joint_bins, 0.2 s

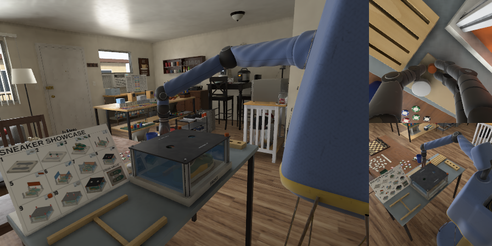R joints 96 23 -123 70 -62 16 11, 932 -211 29, -1 2 -100, -62 78 3, 19, tips 0 -22 177, 15 19 178, -15 19 178. Torso joints 734. Base. Camera 54 610 476, 64 -74 -23, -76 -65 -4

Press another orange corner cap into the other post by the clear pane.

128 128 128 128 128 128 128 0 128 130 128 128 125 128 128 125 128 128 128 128 128
